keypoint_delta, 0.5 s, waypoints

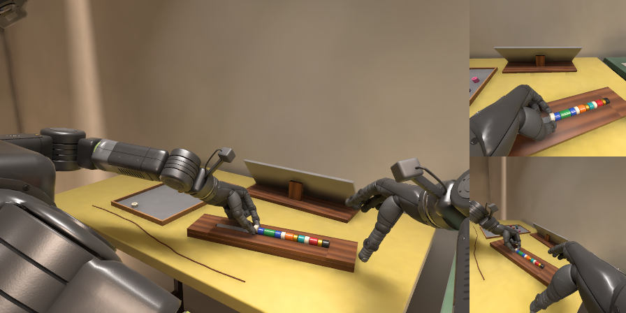R 211 273 534, -46 81 36, 12 -35 93, 96, tips 15 -12 123, 21 106 124, 4 106 125, -13 107 122, -28 104 102. L 45 370 728, 54 81 -25, -39 -2 -92, 7, tips 15 -29 124, 16 -60 126, 7 -44 71, -10 -41 63, -21 -40 57. Base. Camera 407, 0 27 96, 100 0 0

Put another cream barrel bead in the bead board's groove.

R500500500 L501496500496502494501502507t500506500i500494500m500500500r500500500l500500500 B500500500
